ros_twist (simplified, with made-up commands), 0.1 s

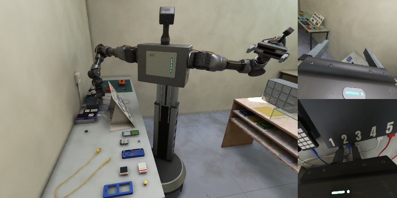R 111 -570 62, -3 5 -100, -85 -52 0, 24. L 350 518 612, 91 -41 -11, -38 -90 20, 110. Base. Camera 1130 327 696, -84 -34 -41, -39 92 2

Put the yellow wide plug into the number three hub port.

right_twist: {linear: {x: 0.060, y: 0.102, z: 0.079}, angular: {x: 0.20, y: 0.03, z: -0.68}}
right_gripper: {position: 0.040}
left_twist: {linear: {x: 0.000, y: 0.000, z: 0.000}, angular: {x: 0.00, y: 0.00, z: 0.00}}
left_gripper: {position: 0.110}
cmd_vel: {linear: {x: 0.000, y: 0.000}, angular: {z: 0.00}}
